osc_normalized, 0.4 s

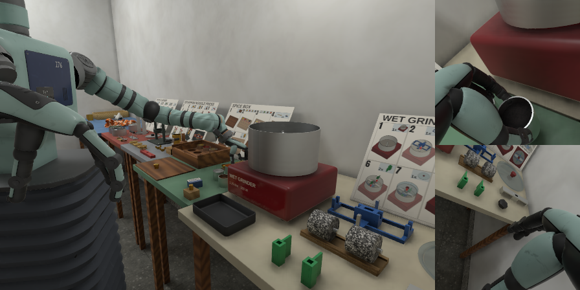R 310 -429 261, 0 0 -100, 100 0 0, 81, tips 13 -10 103, 18 89 104, 3 90 105. L 622 191 60, 0 -37 -93, -100 0 0, 24, tips 13 -13 104, 13 -64 105, 6 -37 57. Base. Camera 445 -671 364, 10 97 -24, 99 -10 -2

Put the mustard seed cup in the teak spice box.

[0.000, 0.000, 0.000, 0.000, 0.000, 0.000, -1.00, 0.000, 0.000, 0.000, 0.000, 0.000, 0.000, 0.000, 0.000, 0.000, -0.020, 0.118, 0.363, 0.006, -0.005, 0.166, 0.77, 0.000, 0.007, 0.006, 0.000, 0.000, 0.000, 0.000, -0.001, -0.019, 0.000, 0.000, 0.000]
